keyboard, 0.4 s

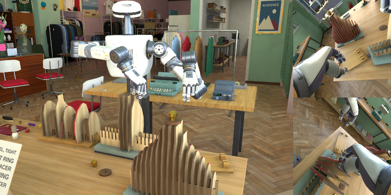R -52 325 1249, -12 99 8, 95 14 -28, 1, tips 16 39 124, 21 56 123, 4 54 121, -10 40 67, -22 39 60. L 194 345 1258, 0 100 0, 10 0 99, 23, tips 15 -28 124, 23 -66 126, 6 -66 125, -10 -40 66, -21 -39 59. Base. Camera 637, 0 26 97, 100 1 0

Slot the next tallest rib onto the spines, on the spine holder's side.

R> a3 f8 w1 i3 j8 x1
